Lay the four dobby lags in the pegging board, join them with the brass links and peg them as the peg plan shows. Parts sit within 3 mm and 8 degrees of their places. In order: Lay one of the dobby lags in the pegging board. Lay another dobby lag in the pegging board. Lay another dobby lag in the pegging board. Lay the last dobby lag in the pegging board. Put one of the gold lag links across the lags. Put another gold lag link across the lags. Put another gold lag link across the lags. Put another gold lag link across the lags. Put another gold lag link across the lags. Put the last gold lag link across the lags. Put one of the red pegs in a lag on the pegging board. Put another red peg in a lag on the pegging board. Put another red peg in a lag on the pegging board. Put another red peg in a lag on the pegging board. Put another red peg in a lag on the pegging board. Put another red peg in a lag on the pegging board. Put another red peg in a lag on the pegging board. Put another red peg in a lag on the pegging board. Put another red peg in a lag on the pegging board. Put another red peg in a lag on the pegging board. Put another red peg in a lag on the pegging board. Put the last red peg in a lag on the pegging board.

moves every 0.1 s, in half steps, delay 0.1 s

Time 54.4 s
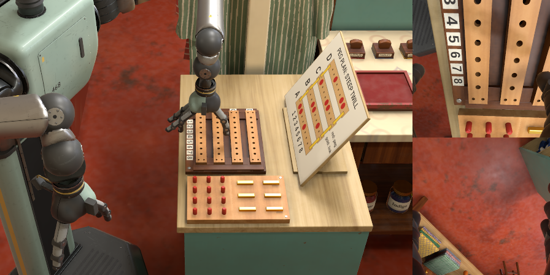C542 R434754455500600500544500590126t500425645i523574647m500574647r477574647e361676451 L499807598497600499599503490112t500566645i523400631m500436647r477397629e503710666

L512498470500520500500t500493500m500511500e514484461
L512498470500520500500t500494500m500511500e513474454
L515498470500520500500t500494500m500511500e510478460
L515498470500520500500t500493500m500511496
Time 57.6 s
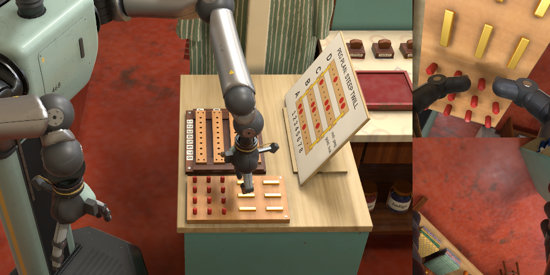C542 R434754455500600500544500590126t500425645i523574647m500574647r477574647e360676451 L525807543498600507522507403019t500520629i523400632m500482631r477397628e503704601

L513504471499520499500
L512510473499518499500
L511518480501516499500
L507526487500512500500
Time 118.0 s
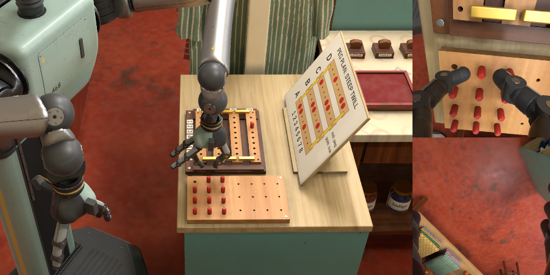C542 R434754455500600500544500590126t500425645i523574647m500574647r477574647e361676451 L499810561496600501600503503023t500521645i523398629m500481647r477399631e509707627

L456508439e492506429
L471518461
L487518482
L496510496
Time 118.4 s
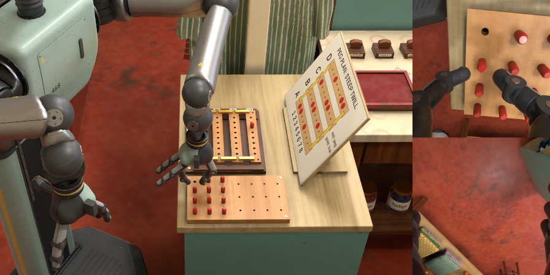C542 R434754455500600500544500590126t500425645i523574647m500574647r477574647e361676451 L492813551496600501600504503022t500521645i523398629m500481647r477399631e508710616

L499502501
hold
hold
hold
hold
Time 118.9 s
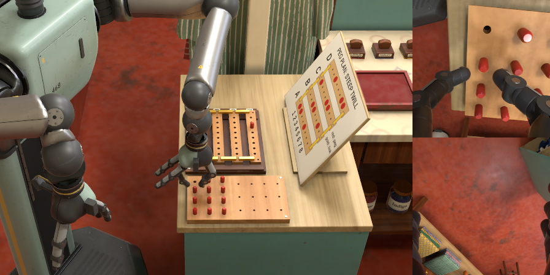C542 R434754455500600500544500590126t500425645i523574647m500574647r477574647e360676451 L492814550496600500600504502022t500521645i523398629m500481647r477399631e508710615

L500500506
hold
L499498504
hold
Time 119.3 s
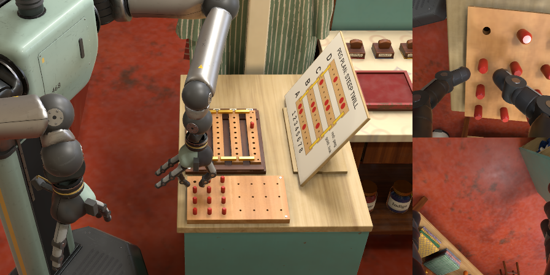C542 R434754455500600500544500590126t500425645i523574647m500574647r477574647e360676451 L492814551496600500600504502022t500521645i523398629m500481647r477399631e508710616

hold
L499508501499500499500
L499516501t500498500m500503500
L499518504t500495500m500506500
L500516503t500495500
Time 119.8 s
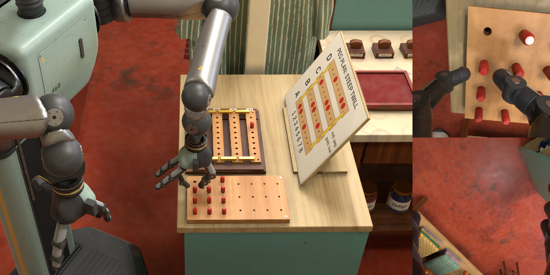C542 R434754455500600500544500590126t500425645i523574647m500574647r477574647e361676451 L492816551497600500600503502021t500521645i523398629m500482647r477399631e508712616

L500510503t500495500m500507500
Lt500495500m500507500
Lt500495500m500507499
Lt500498499m500504498
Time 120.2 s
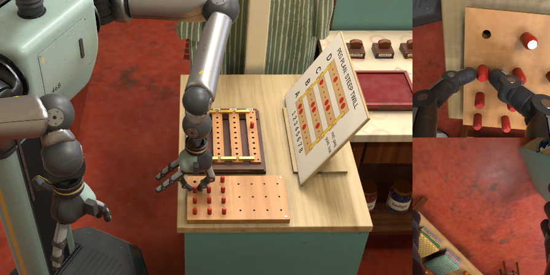C542 R434754455500600500544500590126t500425645i523574647m500574647r477574647e361676451 L492818551497600500600503502009t500516645i523398629m500488648r477399631e508713615

Lt500497498i500503503m500505497r500501500
L497498503i500505504r500502501
L499486501i500506505r500502502
L500470503i500505504
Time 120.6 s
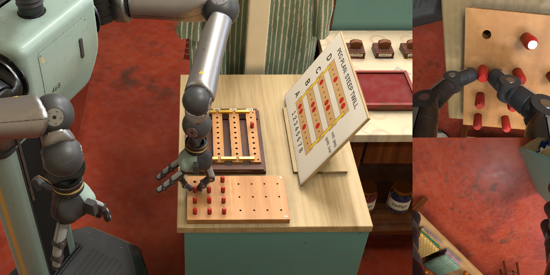C542 R434754455500600500544500590126t500425645i523574647m500574647r477574647e361676451 L492818551497600500600503502009t500515645i523401632m500489647r477403634e508712615

L503458508i500504503r500499499
L513454515
L538468538
L564484563i500502501
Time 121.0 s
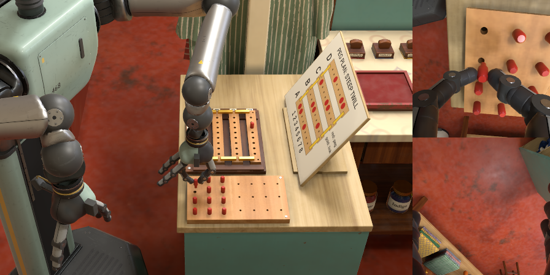C542 R434754455500600500544500590126t500425645i523574647m500574647r477574647e361676451 L494809553497600500600503502009t500515645i523405635m500489647r477405636e509707621

L580496578e505488576
L583498581
L582498582
L582500582
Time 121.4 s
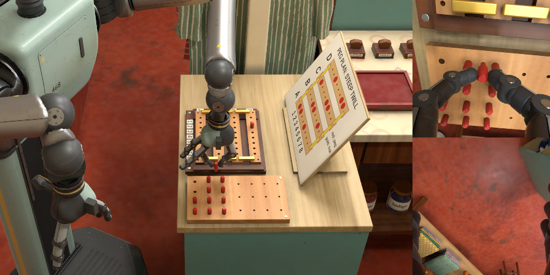C542 R434754455500600500544500590126t500425645i523574647m500574647r477574647e361676451 L512808570497600500600503502009t500515645i523407636m500489647r477406636e509705639

L582498580
L582498580e492496550
L567500566500500500500e494494527
L555502555
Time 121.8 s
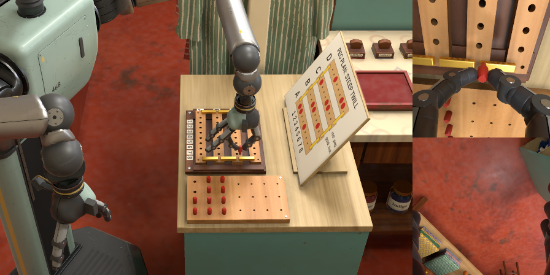C542 R434754455500600500544500590126t500425645i523574647m500574647r477574647e360676451 L530808587497600500600503502009t500515645i523407636m500489647r477406636e507705650

L537508537
L520516522
L509512511
hold
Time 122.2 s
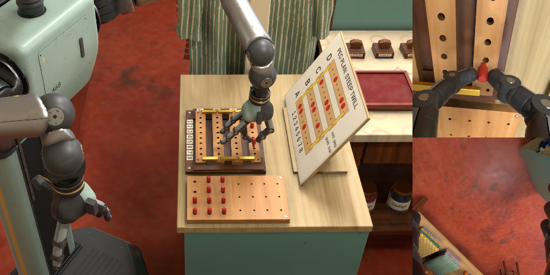C542 R434754455500600500544500590126t500425645i523574647m500574647r477574647e360676451 L537811594497600500600503502009t500515645i523407636m500489647r477406636e507706652

hold
hold
hold
hold
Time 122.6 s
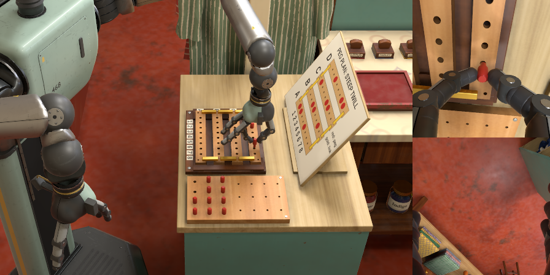C542 R434754455500600500544500590126t500425645i523574647m500574647r477574647e360676451 L537811594497600500600503502009t500515645i523407636m500489647r477406636e507706652

L497500500
L497502500499500501500
L497504500
L497506500
L497506500
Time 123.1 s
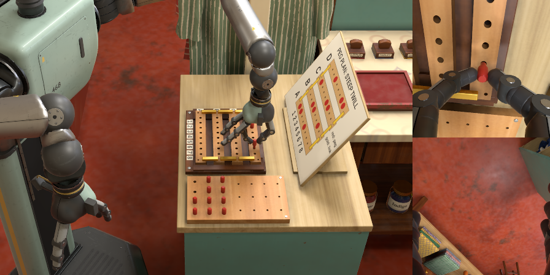C542 R434754455500600500544500590126t500425645i523574647m500574647r477574647e360676451 L537812594496600499600504502009t500515645i523407636m500489647r477406636e507707652

L499504501
L499502501
hold
hold
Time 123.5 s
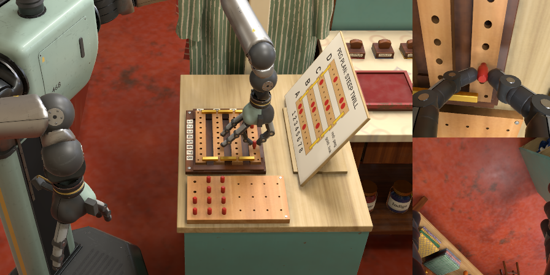C542 R434754455500600500544500590126t500425645i523574647m500574647r477574647e360676451 L537813594496600499600504502009t500515645i523407636m500489647r477406636e507707652

L499502501
L499508501500500503500t500498500m500503499r500498498
L499510501t500499500m500501500r500499499
L500508503t500501500m500499500r500499500
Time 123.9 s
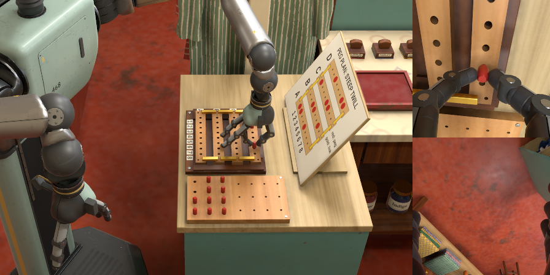C542 R434754455500600500544500590126t500425645i523574647m500574647r477574647e360676451 L537814593495600499600505502009t500516645i523407636m500489647r477408638e507708651

L499504504
L497502503t500501500m500499500
Lt500502500m500499500r500499499
Lt500503500m500497500r500502501
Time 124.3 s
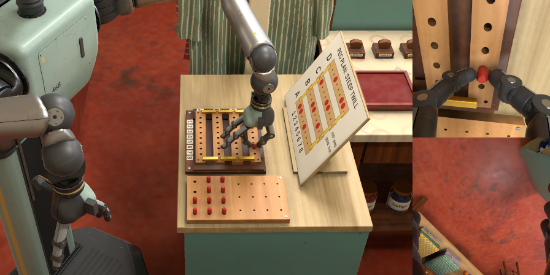C542 R434754455500600500544500590126t500425645i523574647m500574647r477574647e360676451 L537815594495600499600505502012t500517645i523407636m500487647r477406636e507709651

Lt500505500i500497498m500493500r500498499
L497494500i500494496r500494495
L493476493t500502500i500493495m500496500r500492494
L483460484i500494495r500494495
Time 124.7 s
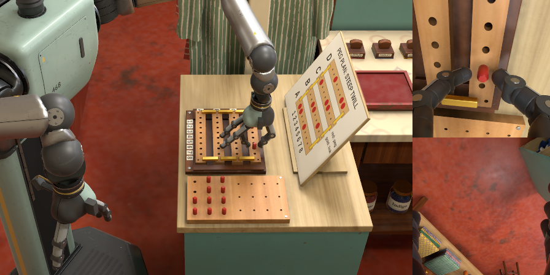C542 R434754455500600500544500590126t500425645i523574647m500574647r477574647e360676451 L537813593495600499600505502022t500521645i523402633m500481647r477403634e507708651

L458470455i500496496r500496497
L433488426i500497497r500496497
L421498412501500499500e509498435
L421498409
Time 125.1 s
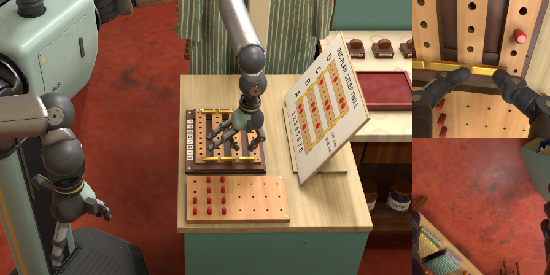C542 R434754455500600500544500590126t500425645i523574647m500574647r477574647e361676451 L524810579495600500600505502022t500521645i523398629m500481647r477399630e508706643

L419498408r500498498
L419500410
L419500410499500499500
L422498413e492504410
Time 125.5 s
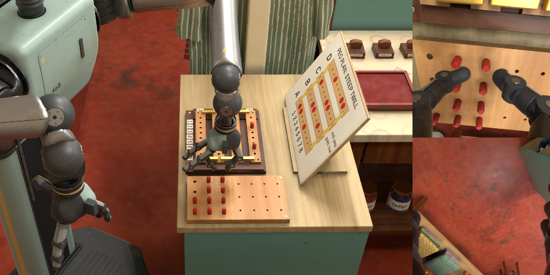C542 R434754455500600500544500590126t500425645i523574647m500574647r477574647e361676451 L507810558496600500600504503022t500521645i523398629m500481647r477399631e509708626

L427500420e486500410
L436504431500502500500e483506418
L456514453e488518445
L475520474499500499500
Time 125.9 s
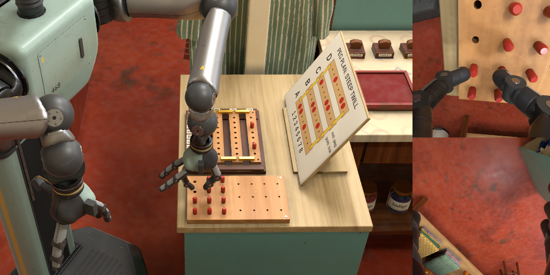C542 R434754455500600501544500590126t500425645i523574647m500574647r477574647e361676451 L493811542496600500600504502022t500521645i523398629m500481647r477399631e506709609

L488516492
hold
hold
hold
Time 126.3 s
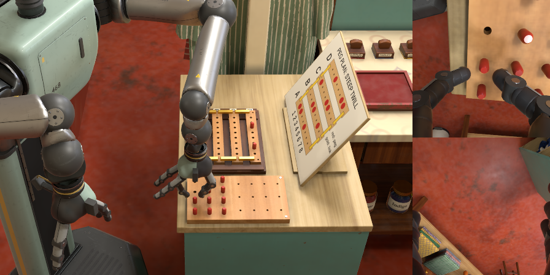C542 R434754455500600500544500590126t500425645i523574647m500574647r477574647e361676451 L492814541497600500600503502022t500521645i523398629m500481647r477399631e506711607

L501506501
L501516501t500498500m500503500r500498498
L500520503t500495500m500506500
L500518503
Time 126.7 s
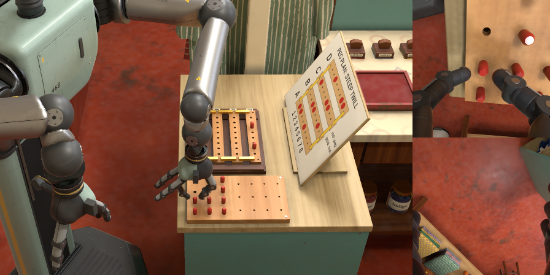C542 R434754455500600500544500590126t500425645i523574647m500574647r477574647e361676451 L492817541497600500600503502019t500520645i523398629m500483647r477399631e506713606

L499510504t500495500m500506499r500498498
Lt500495500m500506499
Lt500495500m500506500
Lt500499499m500502499
